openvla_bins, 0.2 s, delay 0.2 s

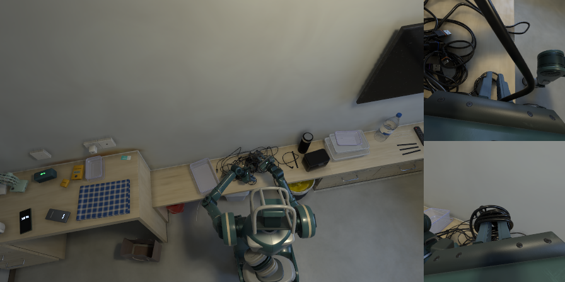R 323 94 1997, -56 -61 56, 76 -65 6, 14. L 313 285 2092, 69 40 60, 4 81 -59, 12. Base. Camera 1998, -7 -50 -86

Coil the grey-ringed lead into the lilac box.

128 128 128 128 128 128 1 129 128 128 128 128 129 26 128 128 128
